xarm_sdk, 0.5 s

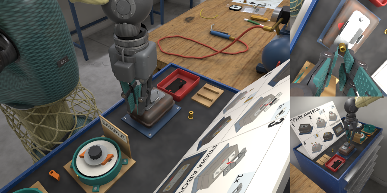R 692 -207 93, 1 0 -100, 100 7 1, 14. Camera 894 -516 438, -38 64 -67, 88 47 -5
arm.set_servo_cartesian([692.1, -206.7, 92.5, 179.6, -0.2, 93.8])
arm.set_gripper_position(109)

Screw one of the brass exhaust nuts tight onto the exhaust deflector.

arm.set_servo_cartesian([694.0, -204.9, 92.4, 179.7, -0.2, 99.1])
arm.set_gripper_position(3)
